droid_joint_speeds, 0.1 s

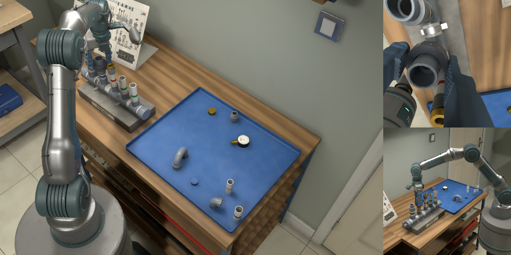R joints -38 36 78 1 66 160, 525 391 191, -1 1 -100, 85 -53 -1, 55. Torso joints 96. Base. Camera -138 -607 1209, 48 40 -78, 65 -76 1

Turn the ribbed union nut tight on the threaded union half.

[0.00, -0.01, 0.04, 0.00, -0.03, 0.15, 0.44, 0.000, 0.000, 0.000, 0.00]
